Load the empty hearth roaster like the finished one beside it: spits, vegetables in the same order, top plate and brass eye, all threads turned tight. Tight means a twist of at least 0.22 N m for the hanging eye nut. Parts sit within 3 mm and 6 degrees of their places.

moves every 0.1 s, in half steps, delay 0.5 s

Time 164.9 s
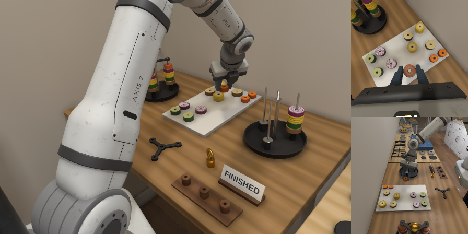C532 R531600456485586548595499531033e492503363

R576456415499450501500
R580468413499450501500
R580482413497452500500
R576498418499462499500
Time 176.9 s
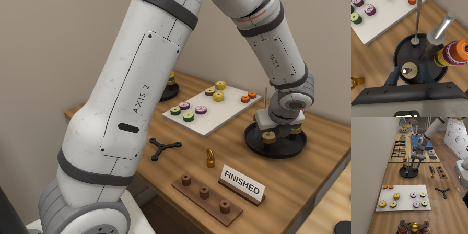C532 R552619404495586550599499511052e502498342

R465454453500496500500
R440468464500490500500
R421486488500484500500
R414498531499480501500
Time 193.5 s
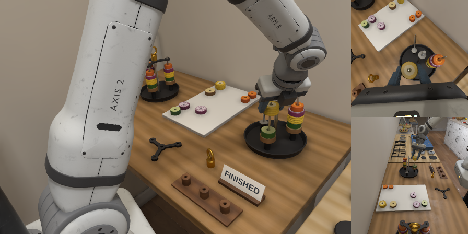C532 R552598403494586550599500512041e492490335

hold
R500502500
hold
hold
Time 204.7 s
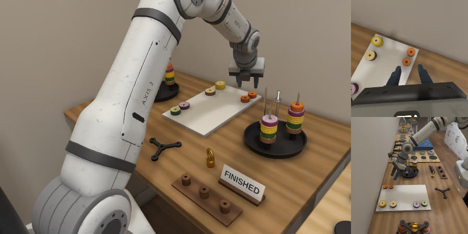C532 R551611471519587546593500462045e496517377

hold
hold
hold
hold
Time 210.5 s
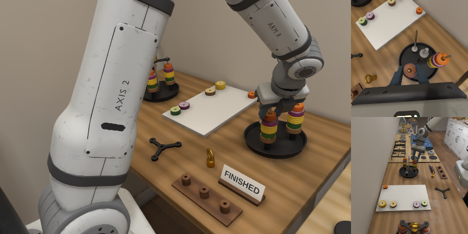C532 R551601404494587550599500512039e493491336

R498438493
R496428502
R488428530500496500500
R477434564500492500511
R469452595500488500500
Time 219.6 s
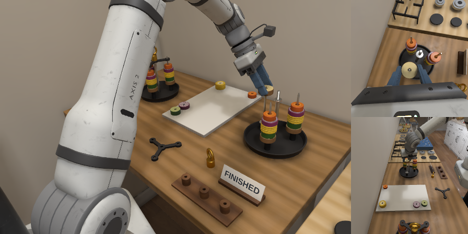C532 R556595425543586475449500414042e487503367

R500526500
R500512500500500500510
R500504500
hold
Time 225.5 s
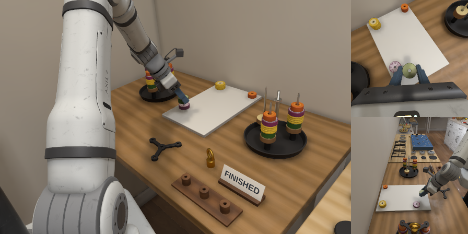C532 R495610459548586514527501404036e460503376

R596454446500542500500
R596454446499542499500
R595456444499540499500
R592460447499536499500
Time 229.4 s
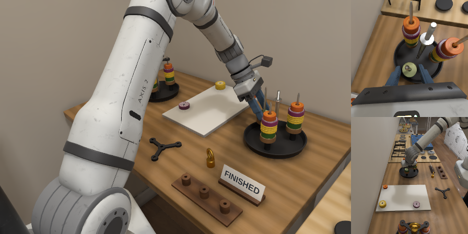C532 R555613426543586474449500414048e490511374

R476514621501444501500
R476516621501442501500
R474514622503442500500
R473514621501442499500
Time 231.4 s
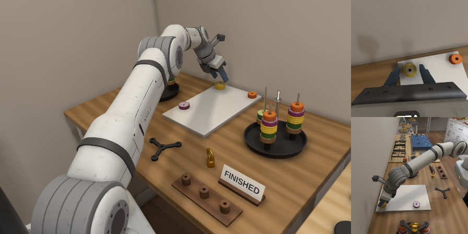C532 R533617509540586530560501420053e482552403

R500544500
R500534500
R500518500500500500496
R500508500
R500502500500500500496
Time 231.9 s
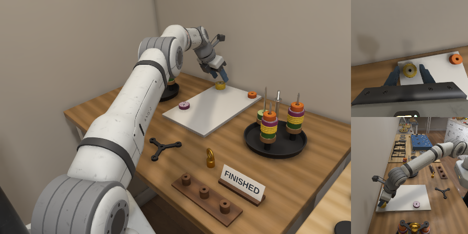C532 R533618509540586531560501420053e482553404

hold
R499500499500500500496
hold
R500500500
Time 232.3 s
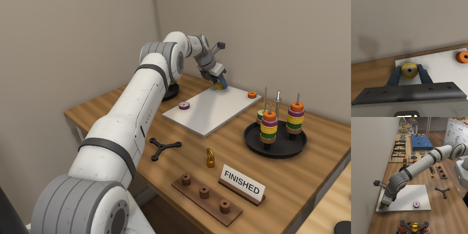C532 R533626509540587530560501420045e482556404

hold
hold
hold
R500480500
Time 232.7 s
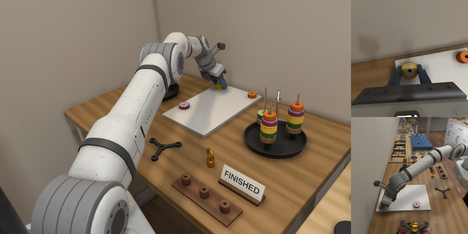C532 R533626509540587530560501420041e482556404

R501458496
R505440477500504500500
R513436454500510500500
R521436426500524500500
R525440402500536500500
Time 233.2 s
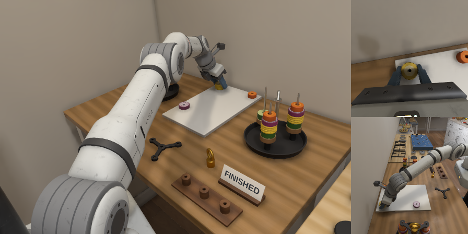C532 R533626509540587530560501420041e482556404

R526444389500546500500
R526446386500550500500
R523448386497554500500
R520450384497554500500
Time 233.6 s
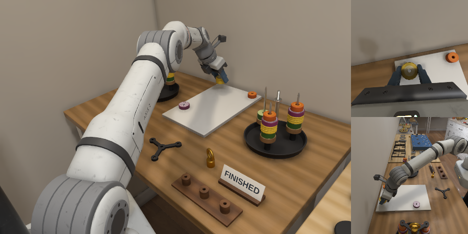C532 R534616505541586529557501418041e482546401

R520452384497554500500
R523454384500554500500
R527454385500554500500
R532456386499554501500
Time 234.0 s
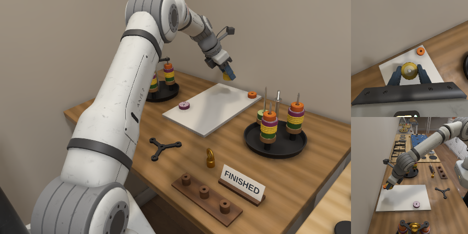C532 R539604484547586517531502405041e481525391

R536458388499552501500
R539462390497548500500
R536466402497538500500
R534474419500524500500
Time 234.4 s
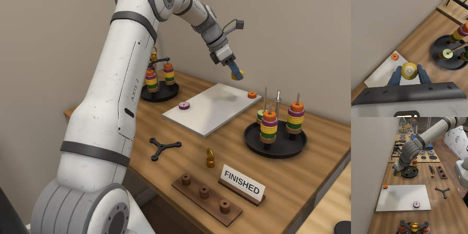C532 R543595461550587498494501400041e481512380

R526492444500512500500
R515506467500506500500
R505510489
hold
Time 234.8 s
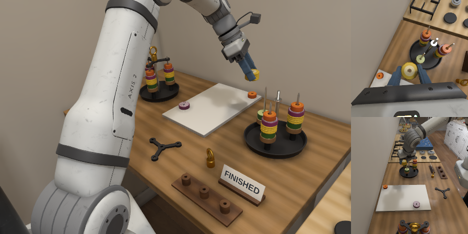C532 R550586438546587481460501408041e483504370

hold
hold
R500500500
hold
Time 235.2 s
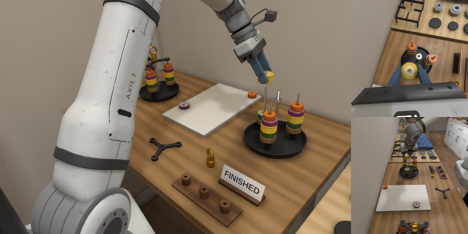C532 R556584425543587476449501414041e485501364

hold
R500510500
R500524500
R500534500
R500540500
R499554499
R500568500
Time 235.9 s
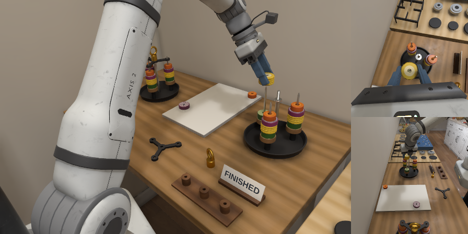C532 R556585425543587476449501414041e485501364

R500572500
R500566500
R499548499
R499534499
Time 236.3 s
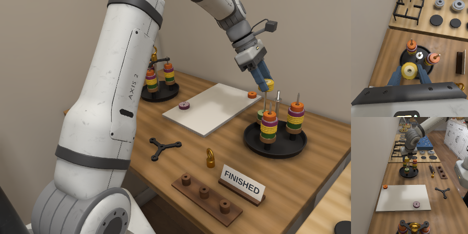C532 R556591425543587475449501414041e486502366

R499520499
R500510500500500500510
hold
R500500500
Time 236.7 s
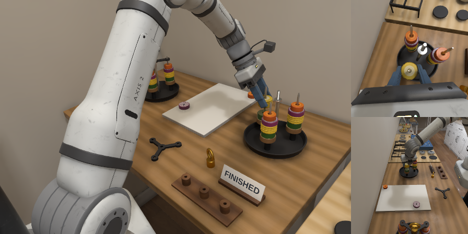C532 R556605425543587475449501414041e489507370

R500500500
hold
hold
R489482506
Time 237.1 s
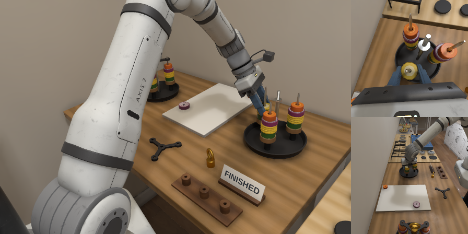C532 R556610424543587475449501414043e490509372

R473466516
R446458536500496500500
R423468554500492500503
R407488571499486499500
R400508578500482500500
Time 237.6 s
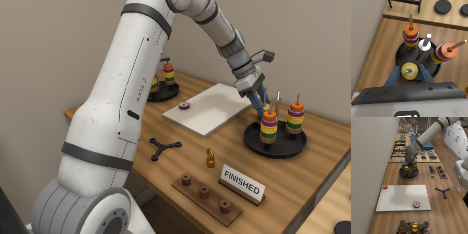C532 R556610425543587475449501414051e490509372

R397524581499478501500
R397530581500476500500
R397530581500476500500
R397526581500478500500
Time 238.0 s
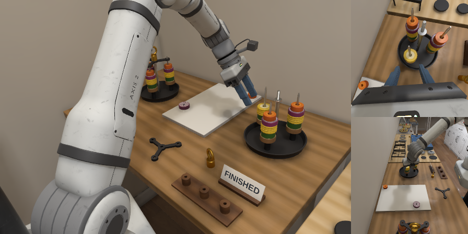C532 R544603433544587477452501412051e484506373

R398522583500478500500
R400522581500478500500
R408520573501482501500
R423520560501488501500
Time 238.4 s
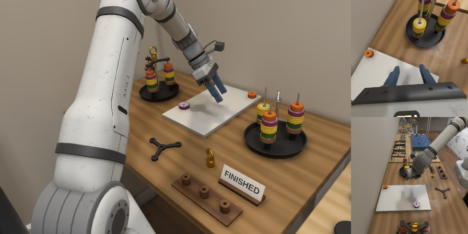C532 R520608452548587485469500405054e472511383

R453524538
R476528519500498500500
R493518504
hold
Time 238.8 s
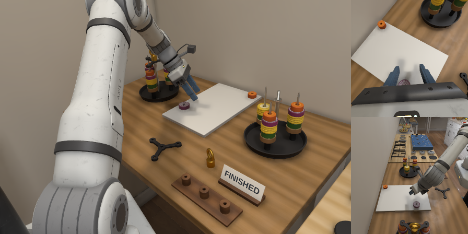C532 R502612467550586491482500402054e464517389

hold
R501500499
hold
R500500500
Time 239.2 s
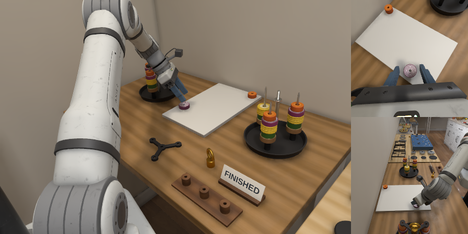C532 R493618474550587493485500401054e458525395

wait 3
R500518497
R500538497500500500496
R499544499
R500532500
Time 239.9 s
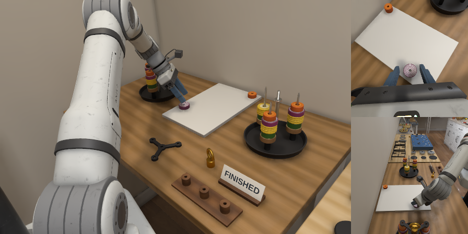C532 R493618474550587493485500401054e458524395

R499518499
R500510500500500500496
hold
R500500500500498500496
hold
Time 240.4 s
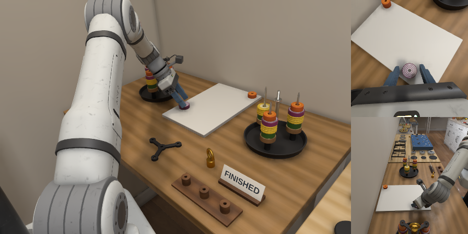C532 R493623474550587493485500401054e458527397

R500498500500500500496
R500498500
R500498500500500500496
R500500500500500500506
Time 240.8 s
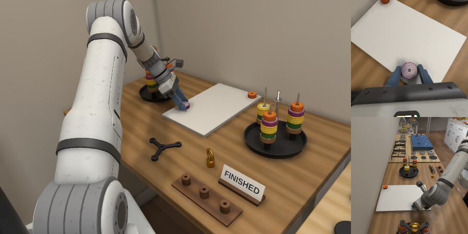C532 R493626474550587493485500401046e458528398

R500500500
R500496500500500500506
R501478499
R503458497
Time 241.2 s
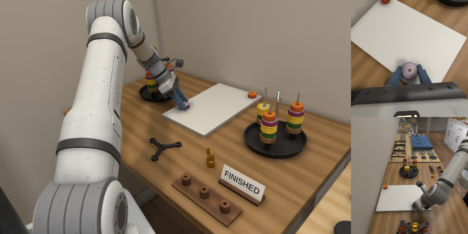C532 R493626474550587493486500401041e458528397

R517444486500502500500
R538438470500504500500
R564434451500510500500
R584434436500516500500
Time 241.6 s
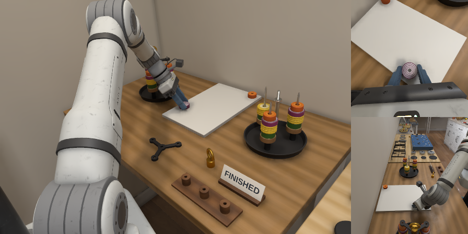C532 R493626474550587493486500401040e458528397

R593436429500520500500
R596438426500520500500
R595440424500520500500
R596442426499520499500
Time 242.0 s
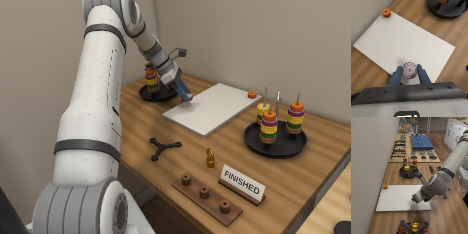C532 R498614470549587492484500401040e460522393

R596446426499520499500
R597448424499520499500
R597448424500520500500
R596450426500520500500
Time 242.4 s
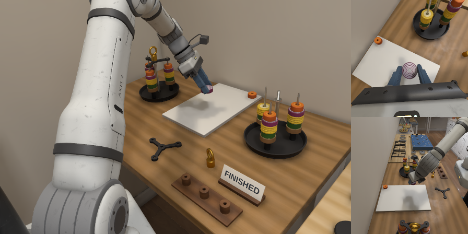C532 R517601455548587486471501404040e468511383

R586460433500516500500
R572472445499510499500
R549492461
R529508478
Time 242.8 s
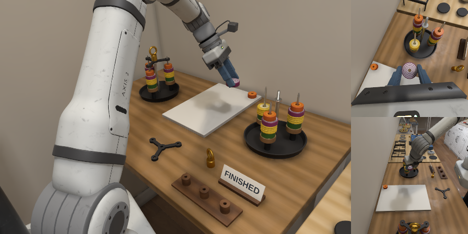C532 R537590439545587479458501409040e477504373

R511510491
hold
hold
hold
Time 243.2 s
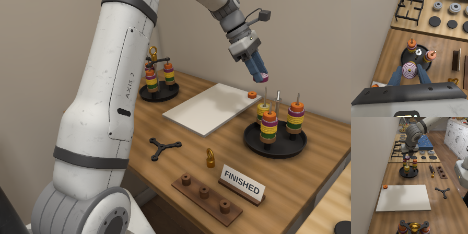C532 R553583426543587475449501414040e484501365

hold
R500500500
hold
hold
R500512500
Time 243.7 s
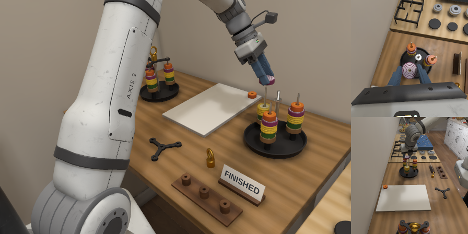C532 R556584424543586475449500414040e485501365

R499526501
R499540501
R500546500
R499556499
R499562499
R500556500
R500540500
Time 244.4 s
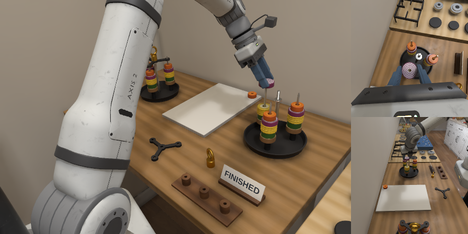C532 R556589425543586475449500414040e486502366

R500522500
R500510500501500501511
hold
R499500499500500500500
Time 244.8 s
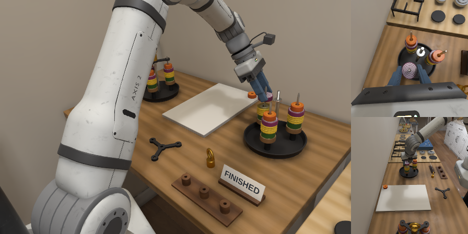C532 R556601425543586475449500414040e488506369

hold
hold
hold
R492486506
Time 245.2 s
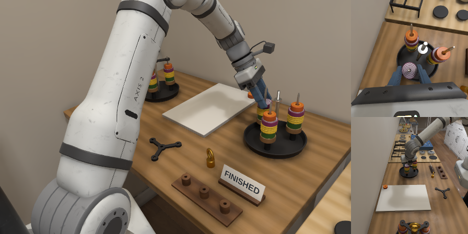C532 R556604425543587475449500414042e489507370

R481470515
R468464536500494500500
R463470559500486500500
R466494584500474500500
R475514598500462500496
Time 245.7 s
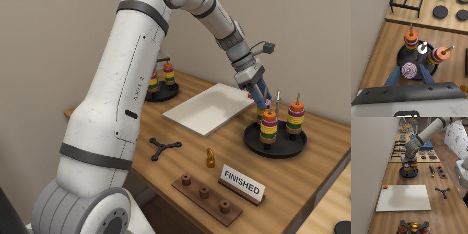C532 R556604425543587475449501414051e489507370

R489530603500454500500
R505536605500452500496
R525540601501452501500
R540542600503452500500
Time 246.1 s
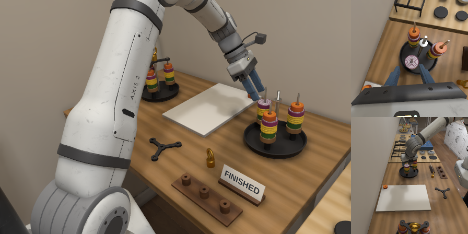C532 R550598431544587477453500412051e485506371

R549538597503452500500
R546534594501456499500
R540532583501466499500
R533532567501476499500
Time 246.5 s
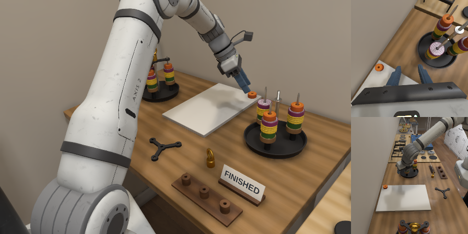C532 R547603452549587490481500402045e484514380

R522530543501486501500
R512526520
R506516506
R501504501501500499500
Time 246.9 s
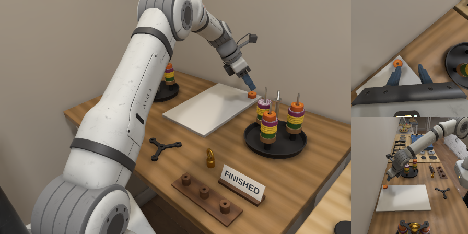C532 R557611474549587508516500401045e491532391

hold
hold
hold
hold
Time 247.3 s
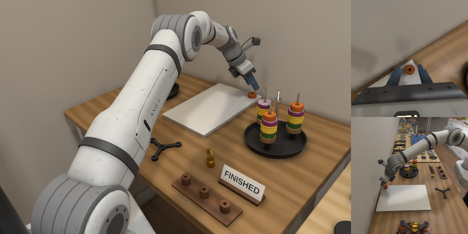C532 R561617482548587512524500403045e493540394

hold
R500518500
R500536500500500500496
R500544500
R500534500
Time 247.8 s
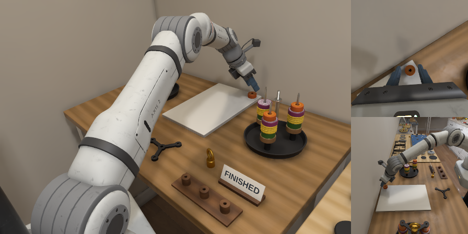C532 R561618482548587513524501403045e493540394

R500520500500500500496
hold
R499502499500500500496
R499500499
R500500500500500500496
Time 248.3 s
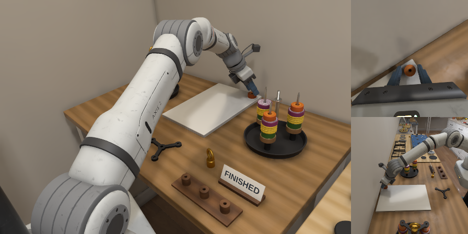C532 R561623482548587513524500403041e494543395

R500500500
hold
hold
R500480500500500500496
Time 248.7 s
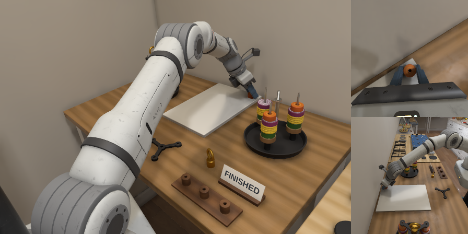C532 R561626482548587513524500403033e494544396

R500460497
R498438482500504500500
R498428459500512500500
R496424432500526500500
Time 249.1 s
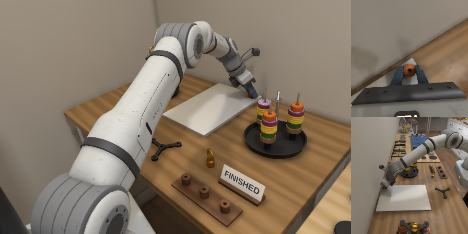C532 R561626482548587513524501403032e494544396

R494424411500538500500
R491426400500544500500
R491428397499548501500
R492430395499548501500
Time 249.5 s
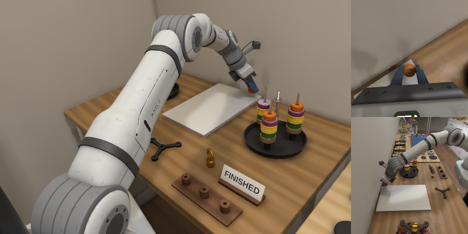C532 R561617480549587512523501403032e493539394

R492434395497548500500
R492434393499548499500
R489438396499546499500
R491450403499538501500
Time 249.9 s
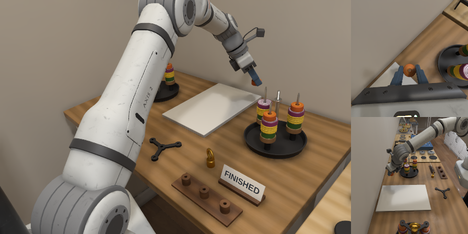C532 R559600459550587497492501400032e490519382

R493466415499526501500
R496490441499516501500
R496508466
R498512487
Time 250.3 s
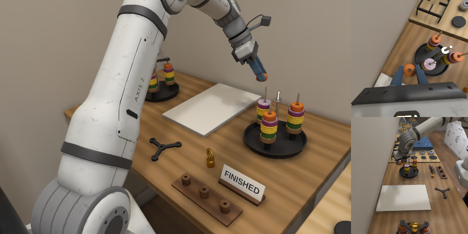C532 R557589441547587483464501407032e487510375

hold
hold
R500500500
hold
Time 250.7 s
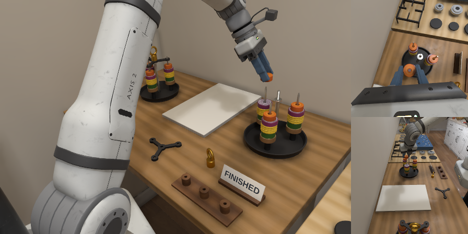C532 R556583425543587475449501414032e485501365

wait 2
R500512500
R499524501
R499532501
R500534500
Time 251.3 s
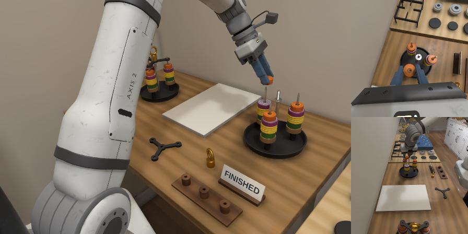C532 R556585424543587475449500414032e485501365

R500542497
R500550497
R500544500
R499532501
R499518501
